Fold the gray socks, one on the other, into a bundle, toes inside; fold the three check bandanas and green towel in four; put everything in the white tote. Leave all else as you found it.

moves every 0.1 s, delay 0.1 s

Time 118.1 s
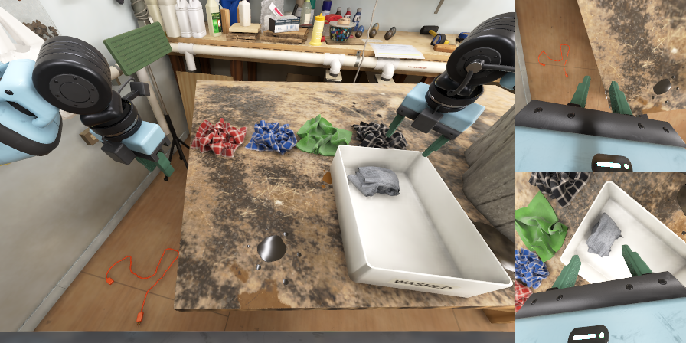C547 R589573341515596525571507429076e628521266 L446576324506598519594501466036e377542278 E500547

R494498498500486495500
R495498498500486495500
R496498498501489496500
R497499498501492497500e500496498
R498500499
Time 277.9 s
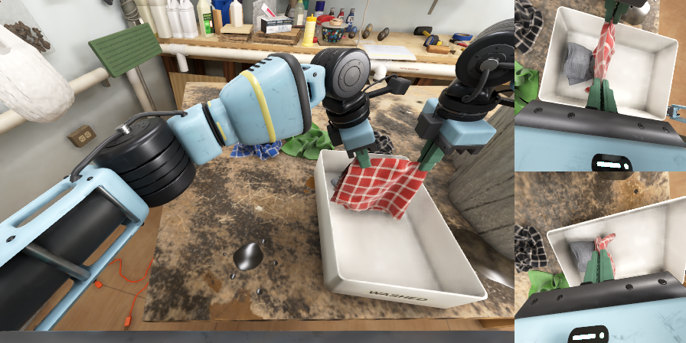C547 R589576323514599498487500401003e631525264 L559576327551585494487500401003e463547298 E500547

R498511486501500504500 L498513486500501504500
R497510482500501504500 L498510482501500504500e494502501
R497510480500501504500 L497510481501500504500e494500502
R498511481500501503500 L497510482500501503500e496501502
R498511483500501503500 L498511483500502503500
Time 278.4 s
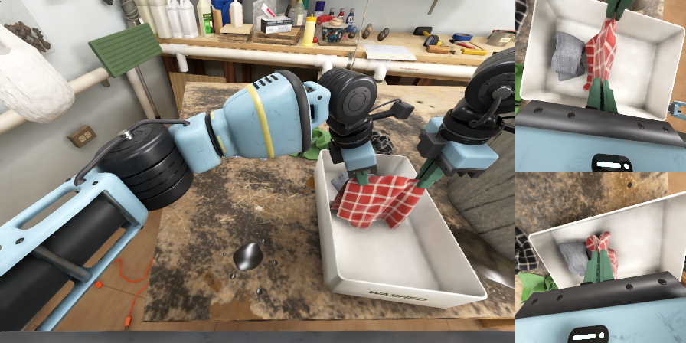C547 R588582315507600499486500401003e636530256 L558583319545589494487500401003e461549299 E500547

R498511483500501503500 L498511483500501503500
R498512483500500503500 L498511483500501503500
R497512483501500503500 L498510484500501503500
R498512484501501503500 L498511484500501503500
R498512484500501504500 L498512485500501504500
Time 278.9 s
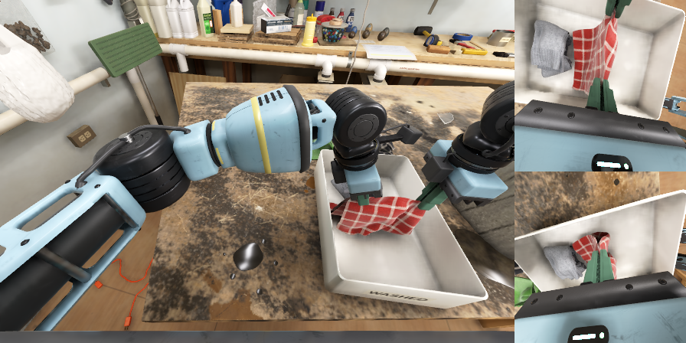C547 R587589305502600500485500401003e640534249 L557589310540591494485500401003e460551299 E500547

R498513484500500504500 L498512485501500504500
R498513484500500504500 L498512485501500504500
R498513484500500503500 L498512486501500505500
R498514485501500503500 L498512486500500505500
R498514486501500504500 L498513487500500504500
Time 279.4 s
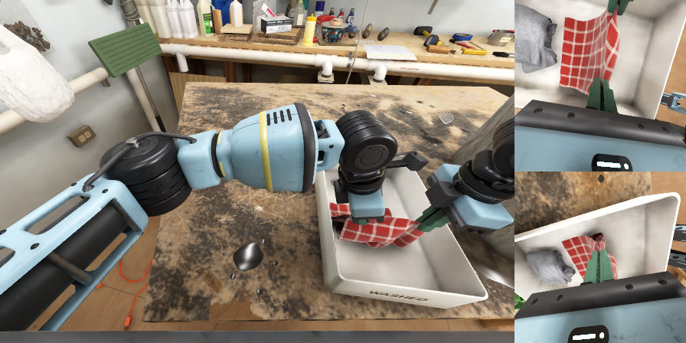C547 R586595298496600500484500401003e642538242 L556595303534594495485500401003e461552299 E500547

R498515486500500504500 L499514487501500504500
R498515486500500503500 L499514488501501504500
R498516487501500503500 L499515489500501504500
R498517488501500503500 L498516490500500504500e504502498
R499517489500500502500 L498516490501500503500
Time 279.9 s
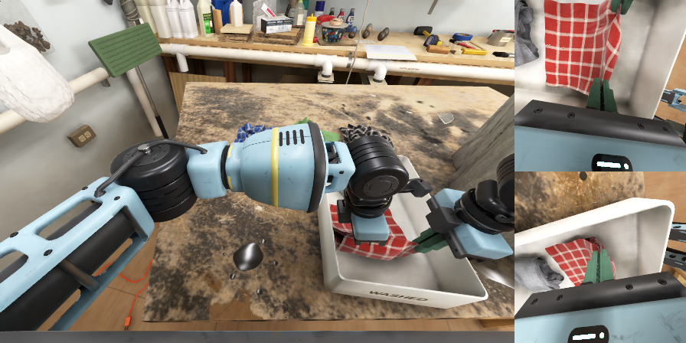C547 R585604289489599502484500401003e645542233 L555603296526596495484500401003e464554297 E500547

R499517491500500502500 L499515491501500503500
R499515493500500502500 L499514494
R500511496 L500510496500500501500
R500505498 L499505498
hold
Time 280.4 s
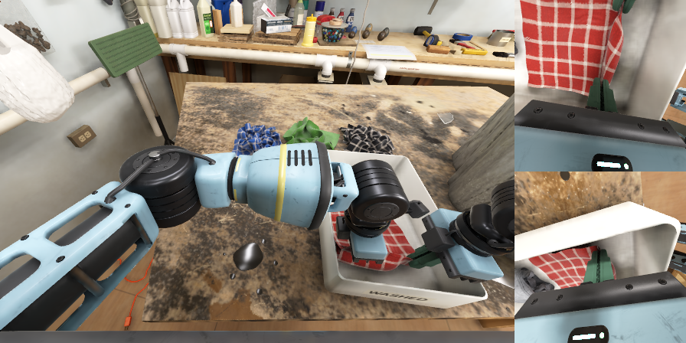C547 R584612285486599502484499401003e645544230 L555610292522597497484500401003e465557296 E500547

hold
hold
R500500499 L500500498
R499500498 L500500496
R499500496 L499501493
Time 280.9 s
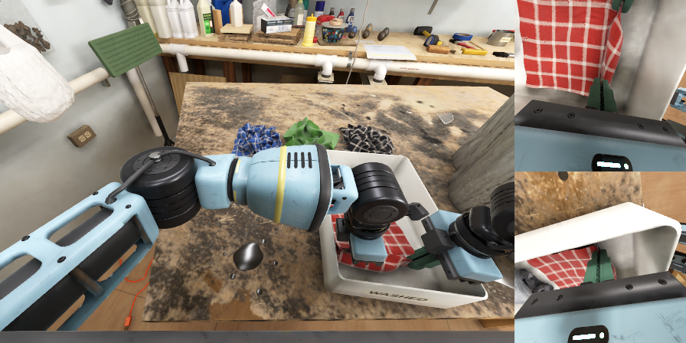C547 R584612285486599502484500401003e645544230 L554610291522597497484500401003e465557296 E500547

R499500494 L499501492
R499500494 L499501491
R500500495 L499500492
R500500496 L499500493
R499500497 L499501495
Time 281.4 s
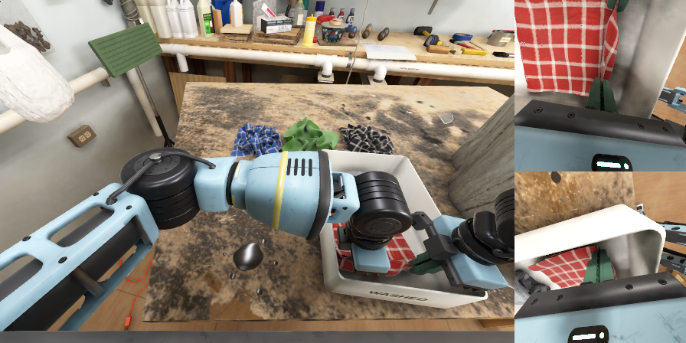C547 R584612282486599502484500401003e645544228 L554610287522597497484500401003e465557296 E500547

R499500498
hold
hold
hold
R500500499501500500524 L500500499500500500523
R500500498 L500500498
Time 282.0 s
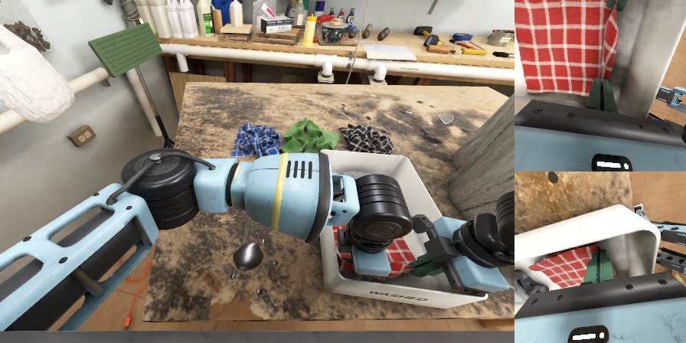C547 R583612282486599502484500401011e645545227 L554611286522597497484500401003e465557296 E500547

R500500498 L500500497
R500500498 L500500497
L500500498
R499500499 L499500498
R499500499
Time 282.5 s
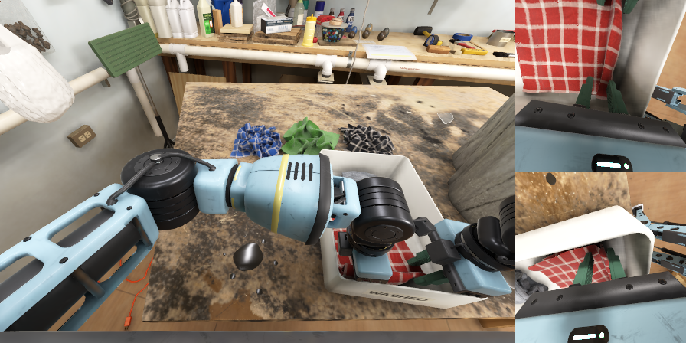C547 R583612281486599503484500401027e646545226 L554611285522597497484500401026e465558296 E500547

hold
hold
R500491499 L501490499
R500482498 L501481498
R500475498500499500500 L500475497500499500500e501484502
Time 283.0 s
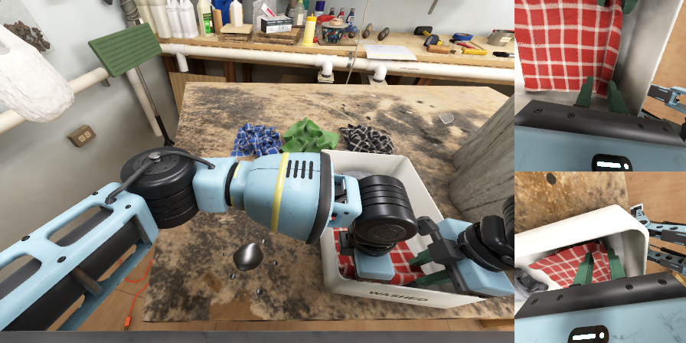C547 R583608280486599503484501401027e646544225 L554607285523597497484500401026e465556297 E500547

R500473500499498500500 L499474498500497500500
R500474502499495499500 L497474502500494499500
R499477504500492498500 L493478506500490497500
R498479508500491498500 L488480509500488496500
R497480511500491498500 L483481511500488497500
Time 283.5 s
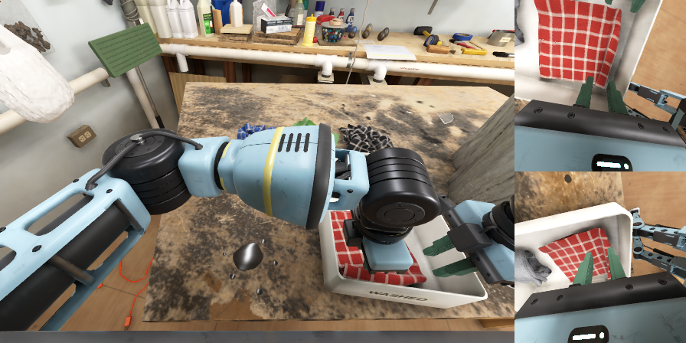C547 R583595282488599501495500400027e645542228 L551594286526597500498501400026e461549299 E500547

R496481514500490497500 L477482515500488497500
R495484517500490497500e495485526 L472485518500488497500e482497505
R494486520499491497500 L468488521500488497500e462495507
R494488522500491498500 L465491522500489496500e458495505
R494493519500492498500 L469493520500491497500e463498503
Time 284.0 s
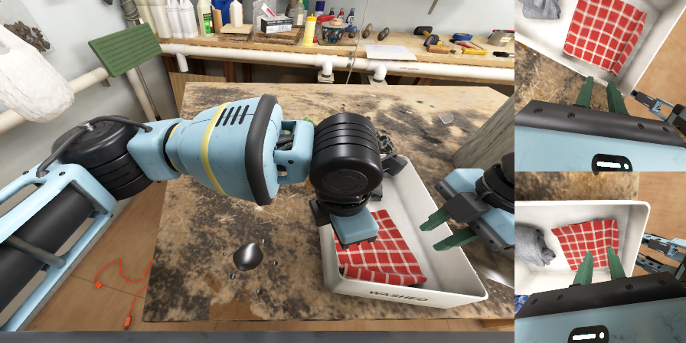C547 R580586291493600499513500401027e642535241 L535586296531595507520501402026e443547302 E500547

R496496515500495499500 L477497515499493498500e474501501
R498499508500497499500 L488500509
L497499503500499500500
hold
hold
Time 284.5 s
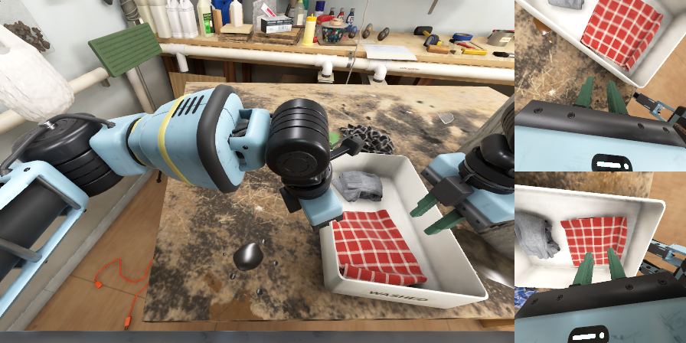C547 R579585295495600499518500402027e641533246 L529585300533594509526500404026e436547303 E500547

R495499505500497500524 L490501505500496500524
R489497511501493499500 L478501511500492500500
R482496517502488498500 L467500517500488501500
R479496520502486497500 L461500520500486501500
R479496522502485497500 L460500522500485501500
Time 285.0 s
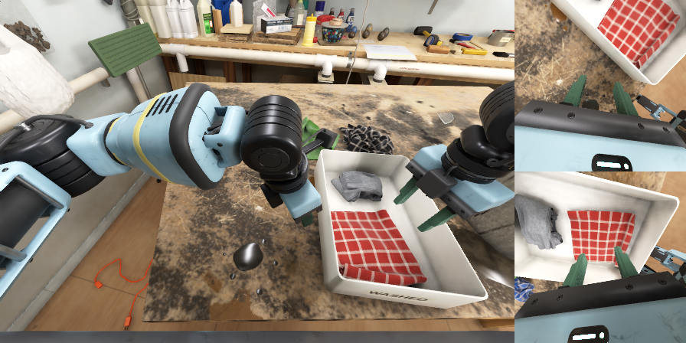C547 R572584302497600500533501406051e636529256 L517585307530594514542500409050e424547302 E500547

R479497522502485497500 L462500522499485501500
R479498522502485497500 L464500522499485501500
R479498523502485498500 L465501523500485501500e473497492
R479498524502484498500 L468501524500485501500e475496492
R479499524502484497500 L471500524500484501500
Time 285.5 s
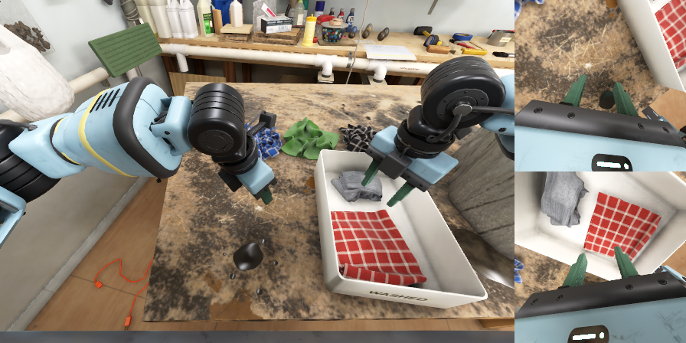C547 R562583313501600503556501417051e628526268 L499586318525595520563500423050e411547299 E500547

R479500524502485497500 L474501524500484501500
R480500524502485498500 L477500524500485500500
R480500525502485498500 L480501524500486500500
R480500525504486498500 L483501525500487500500
R479501526505486498500e478496516 L484502525501489500500
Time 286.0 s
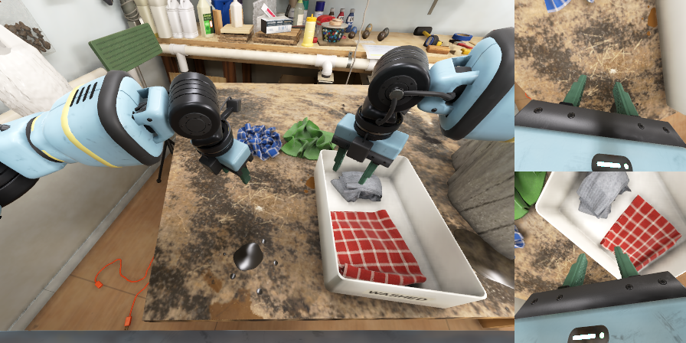C547 R550583328505600508579501439051e613524283 L485586332517595526584500445050e403547296 E500547

R479503527505485498500 L485503526501490500500
R480504527505485498500 L486505526501490500500
R480505527505486499500 L487505526502490500500
R480507528505486499500 L488506527502491500500
R479508529506485499500 L489507527502491500500e504500502
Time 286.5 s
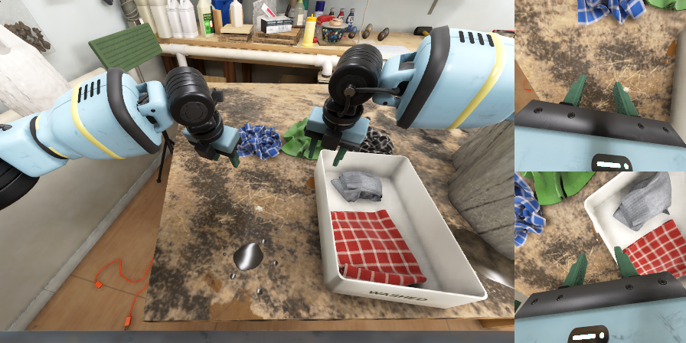C547 R539585342505598518593503463051e601525291 L478588346512594531592501461050e403548296 E500547

R479509529506485498500 L489508528502490500500e504500502
R480510529505485498500 L490508528502490499500e506501503
R480511529505485499500 L491509528501490499500
R480512529505486499500 L493510529501490500500
R480511530506486499500 L495510529502490500500
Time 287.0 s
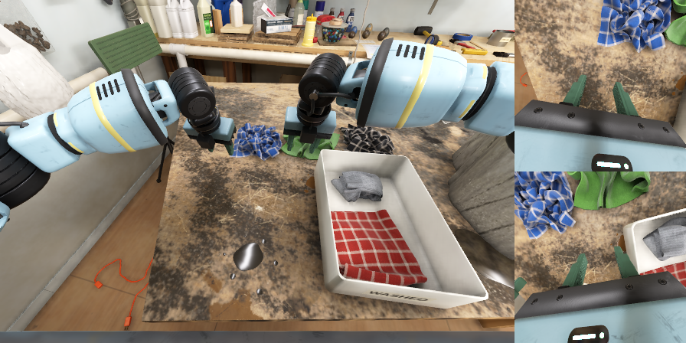C547 R528590358501596528599502490051e589530297 L473593361507593535598501479050e407549297 E500547

R481512529505486499500 L495510529502491500500
R485510524504488499500 L497508524501493499500
R489508517503492499500 L499506517501494499500
R494504509502496499500 L499502508
L500500502
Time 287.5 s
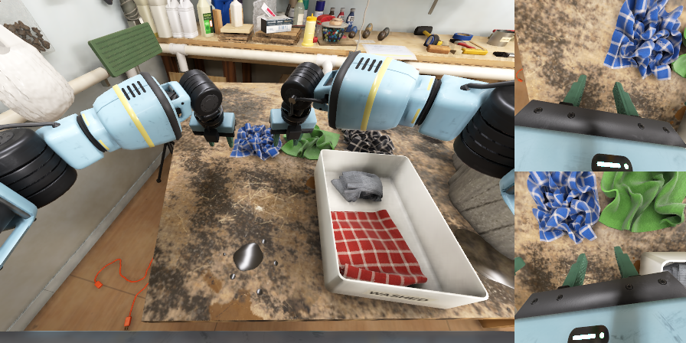C547 R520595369497594533600500509051e580534300 L471596372503593537600500492050e413551299 E500547

R500499500501500500500
hold
R501501501500501501492
R501504503499502503500
R501507506497504506500
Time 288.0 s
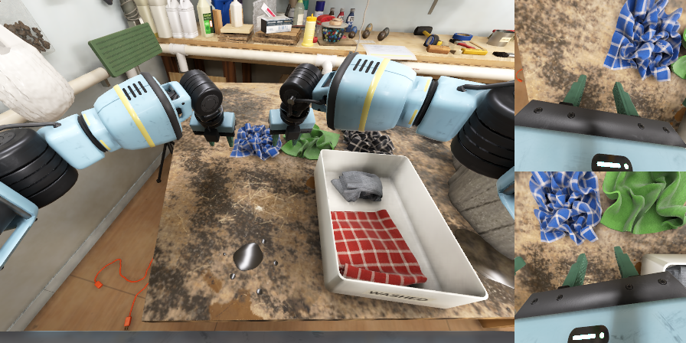C547 R521596370496594534600502507043e580535300 L471596372503593537600500492050e413551299 E500547

R500511509496506508492
R499515510495507510500
R499517510495507511500
R499517509495507510500
R498518507496506509500
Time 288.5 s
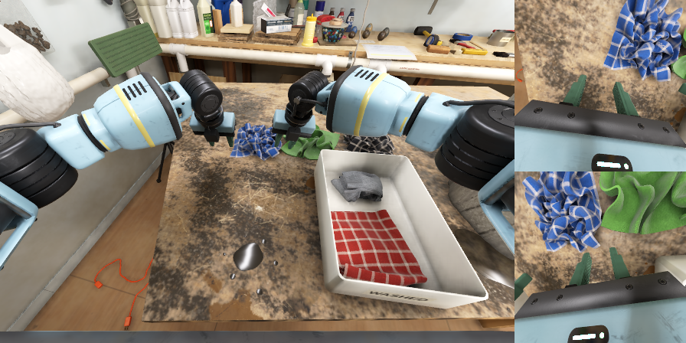C547 R520604375483595526598519494035e579543301 L471596372503593537600500491050e413551299 E500547

R497519507497505507500
R497521507498503504497
R495521506
R495517504
R496512503
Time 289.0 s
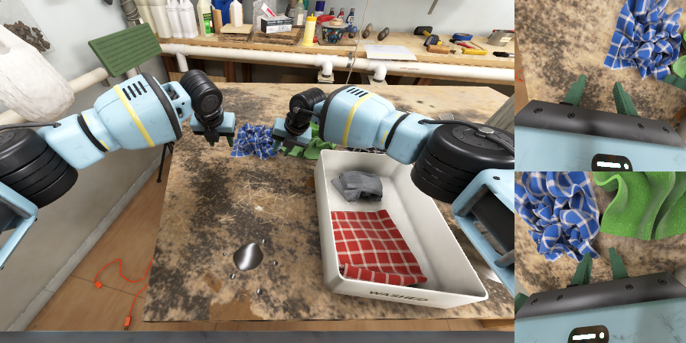C547 R518614378477594524596526489032e574551301 L471596372503593537600500492050e413551299 E500547

R498507501
hold
hold
hold
R496500501500500500492
R492500501
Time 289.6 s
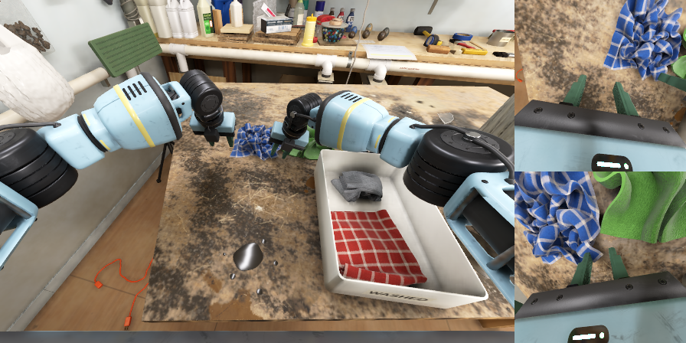C547 R518616378478594524596526489032e572552301 L471596372503593537600500491050e413551299 E500547

R490500501500500500492
R491499501500500500492
R494500501500500500492
R498500501500500500493
R500500500500500500495
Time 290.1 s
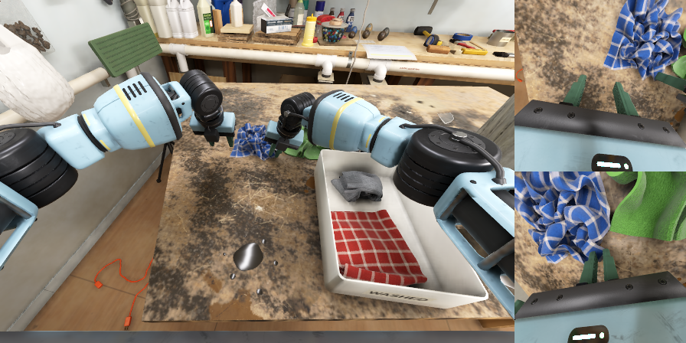C547 R514616379478594524596526489012e568552302 L471596372503593537600500491050e413551299 E500547

R500500499500500500497
hold
hold
hold
R503497500500502499500
R505494498500504497500
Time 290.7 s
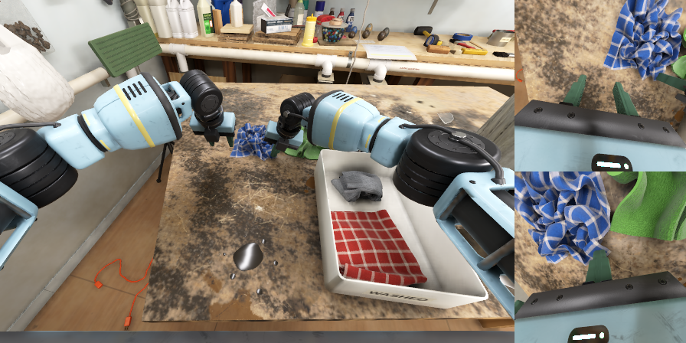C547 R514616378478594524596526488000e569551302 L471596372503593537600500491050e413551299 E500547

R507491497499506496500
R509490496499508495500
R510489496499509495500
R509489495499508495500e502486500
R507491496499506496500e501488500
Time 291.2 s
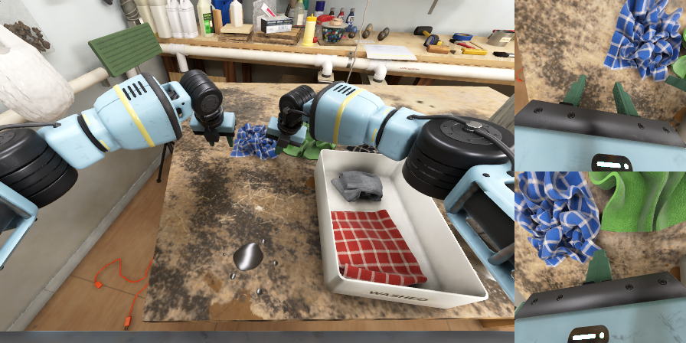C547 R518611377489596525595518475000e571546302 L471596372503593537600500491050e413551299 E500547

R506493497499505497500
hold
hold
L500500500
hold
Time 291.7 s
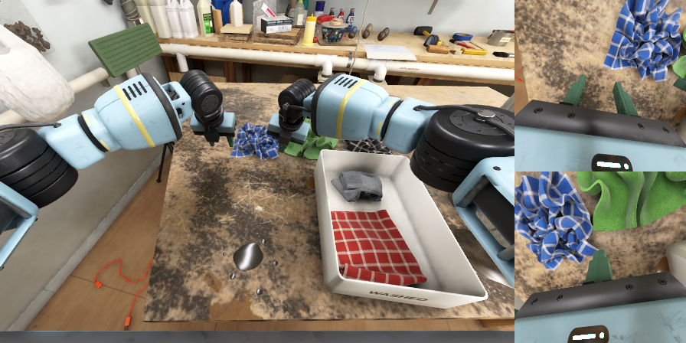C547 R520608376494597525594514470000e571544302 L471596372503593537600500491050e413551299 E500547

R499500500500500500536
R499500501500497502500
R499500503501494505500
R499501504501491507500
R498501504502488509500
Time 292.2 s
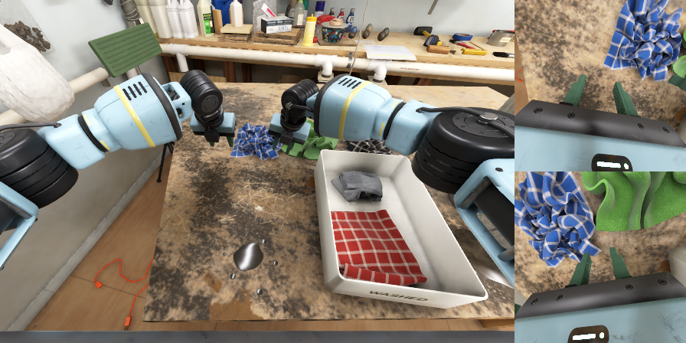C547 R519608376488596525595519476036e572544302 L471596372503593537600500491050e413551299 E500547

R498501504502488510500
R497501502502488509500
R497502502502489508500
R497504501501491507500
R496508501500495504500
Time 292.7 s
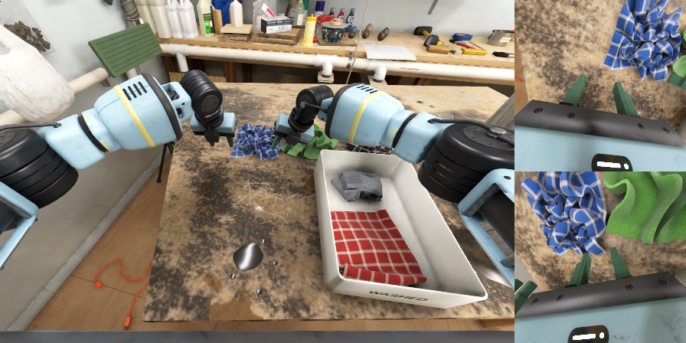C547 R518609378466591523593535498036e578550301 L471596372503593537600500491050e413551299 E500547

R493513500
R491514500
R492512501
R493509501
R495506501
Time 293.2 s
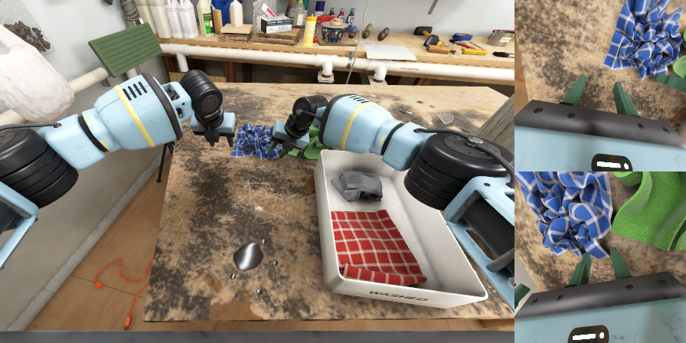C547 R514616378465591522593536500036e573554301 L471596372503593537600500492050e413551299 E500547

R496503500
hold
hold
hold
R499501499500500500492
R497502498
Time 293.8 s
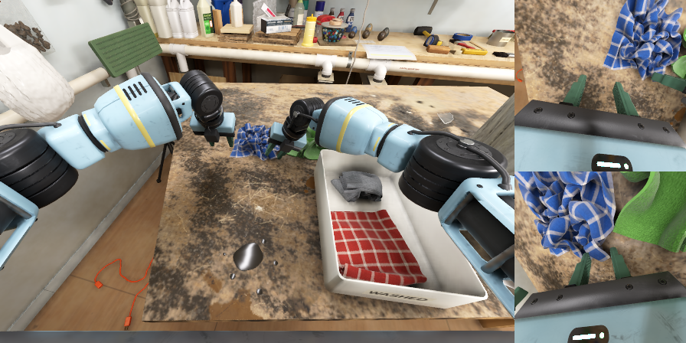C547 R513617378465591522593536500031e572555301 L471596372503593537600500491050e413551299 E500547

R497502499500500500492
hold
R500500500500500500492
hold
R500500500500500500494
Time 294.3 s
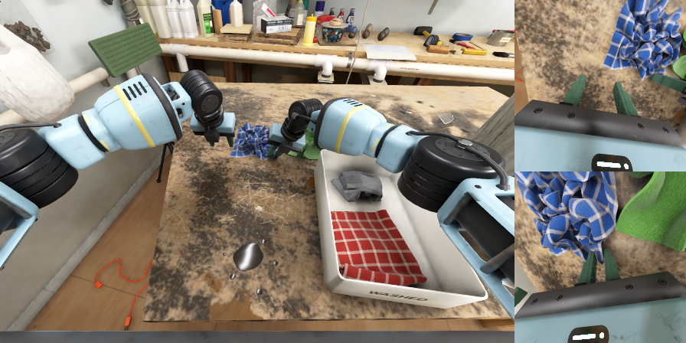C547 R512617378465591522593536500015e572555301 L471596372503593537600500491050e413551299 E500547

R500500500
R500500500500500500497
hold
R500500500500500500497
hold
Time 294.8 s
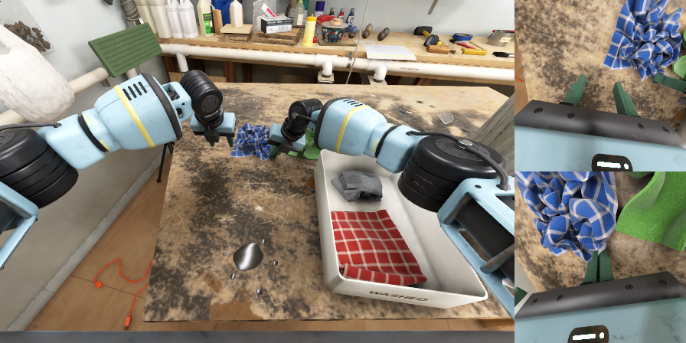C547 R512617378465591522593536500002e572555301 L471596372503593537600500491050e413551299 E500547

R500499500 L501502502500499500497
R501499500500501499500 L504505505
R502498500500503498500 L507510508500498501500
R504497499500504498500 L509513511500497501500
R505495499500504498500 L510514512500496500500
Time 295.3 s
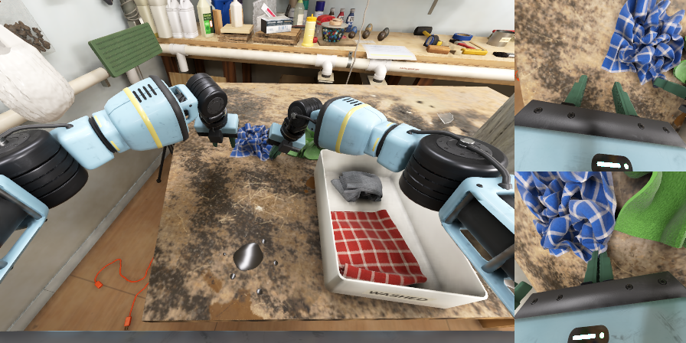C547 R513616378467592523594534496002e573554301 L474600376502593537600500495047e419552300 E500547

R506494499500504497500 L509514512500496500500
R505493498500504497500 L509515512501497500500
R506493498500504497500 L509515512501497500500
R508492497499505496500 L510515513
R510491496499507496500 L510515512
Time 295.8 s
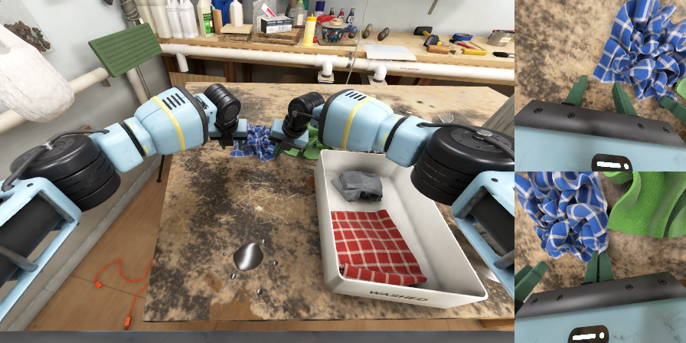C547 R516613377475593525595529489002e576550301 L479608382500593538600500500047e431556302 E500547

R510491496499507496500 L508513510
R508492496499505496500 L506510508
R505495497 L503506505
R502497499500501499500 L501503502
hold
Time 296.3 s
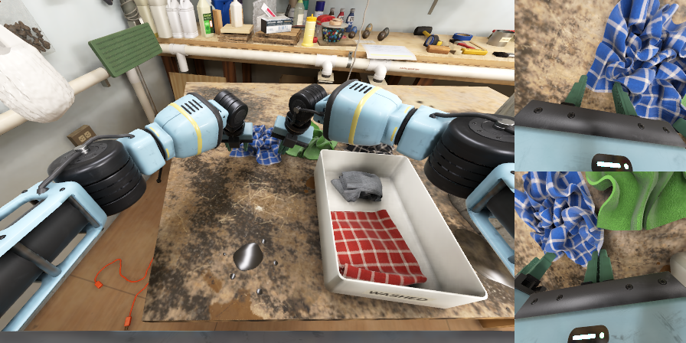C547 R520609375482595526595524481002e578546301 L481613386500593538600500500047e439557302 E500547

hold
hold
L501504501
L502508502
L503509502
L501508502
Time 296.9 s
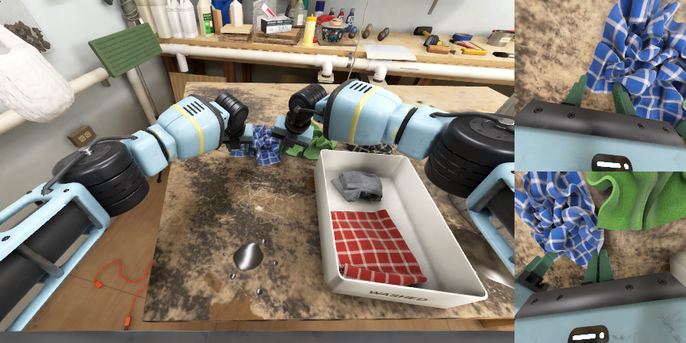C547 R520609375482595526595524481002e578546301 L482615386500593538600500500047e441559301 E500547

L501505501
hold
L500500500
hold
hold
L500503500
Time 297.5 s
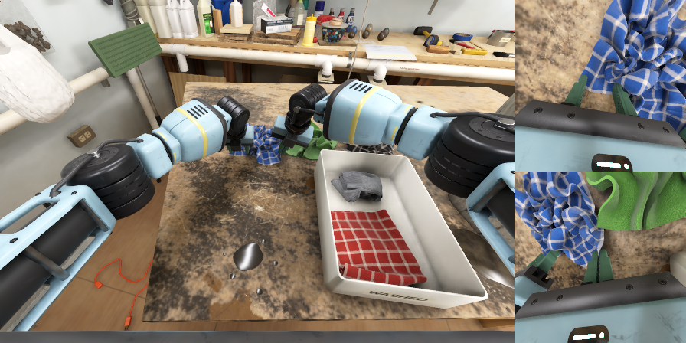C547 R520609375482595526595524481002e578546301 L483617387500593538600500500047e442559301 E500547

L499505500499499500500
L499506499
L500500500500500500500
hold
hold
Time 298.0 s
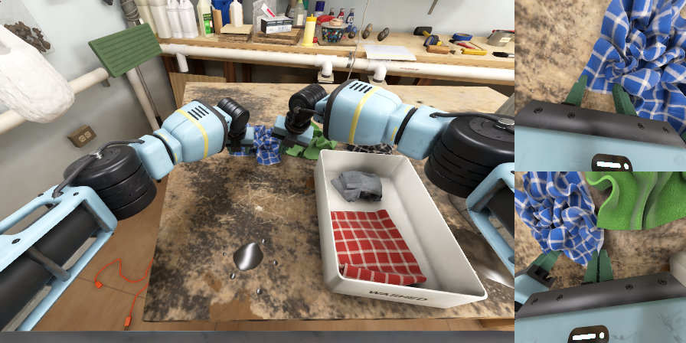C547 R520609375482595526595524481002e578546301 L483618387500593537600500501047e443560301 E500547

hold
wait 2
L500500500500500500492
L500501500
L500503500500500500492
L500504500500500500492
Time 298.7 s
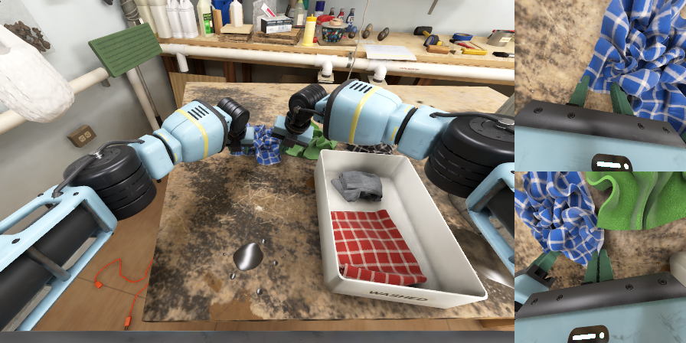C547 R520609375482595526595524481002e578546301 L483618387500593538600500501036e443560301 E500547

L500505500500500500492
L499505500499500500492
L499505500499500500492
L500505499499500500492
L500504499500500500492
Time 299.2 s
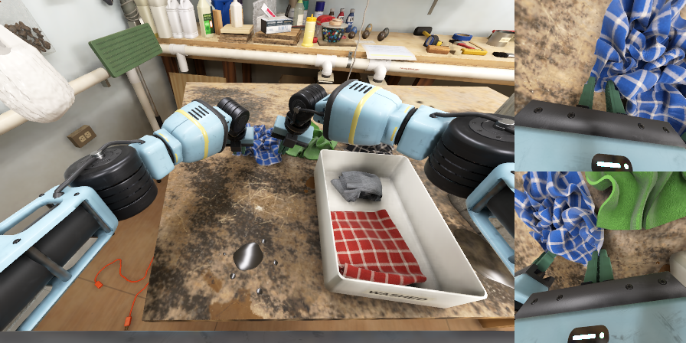C547 R520609375482595526595524481002e578546301 L482618387500593537600500501016e443560301 E500547

L500504499500500500493
L500504500499500500495
L500504500499500500496
hold
L499504499500500500497
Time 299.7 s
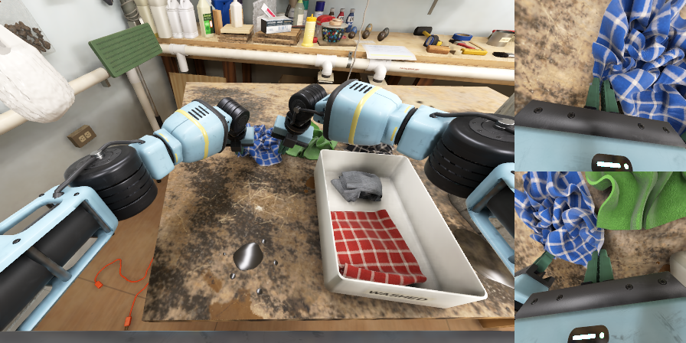C547 R520609375482595526595524481002e578546301 L482618387500593538600500501006e443560301 E500547

hold
hold
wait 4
L500505500
hold
L499504500
